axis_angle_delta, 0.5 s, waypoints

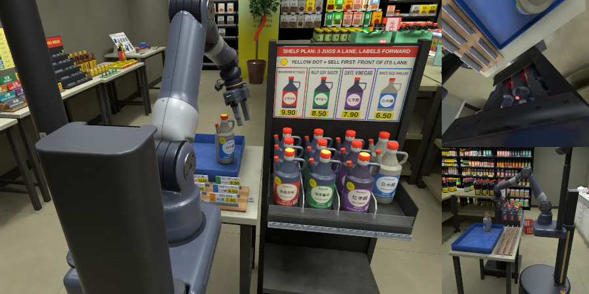R 538 -128 258, -10 -28 -95, 94 -33 0, 52. Base. Camera -480 -220 642, 89 16 -44, 16 -99 -2

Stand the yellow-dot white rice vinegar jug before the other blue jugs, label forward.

position: 7.6 6.6 -0.2; rotation: -0.13 0.00 0.99 37.2
